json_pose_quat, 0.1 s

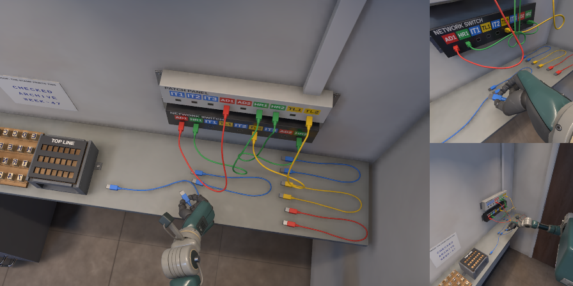R 516 -286 967, 50 49 -71, 67 -74 -3, 2, tips 16 35 124, 16 59 125, 7 45 63, -10 43 56, -22 42 51. Base. Camera 246 -401 2076, 38 6 -93, 15 -99 0
{"arm": {"position": [0.516, -0.286, 0.967], "rotation": [0.151, -0.866, -0.326, -0.347], "gripper": 0.002, "thumb": [0.016, 0.035, 0.124], "index": [0.016, 0.059, 0.125], "middle": [0.007, 0.045, 0.063], "ring": [-0.010, 0.043, 0.056], "little": [-0.022, 0.042, 0.051]}, "base": [0.000, 0.000, 0.000]}

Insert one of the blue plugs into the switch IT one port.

{"arm": {"position": [0.516, -0.304, 0.996], "rotation": [0.122, -0.891, -0.253, -0.356], "gripper": 0.000, "thumb": [0.017, 0.049, 0.119], "index": [0.018, 0.045, 0.120], "middle": [0.007, 0.045, 0.062], "ring": [-0.011, 0.042, 0.056], "little": [-0.021, 0.042, 0.051]}}
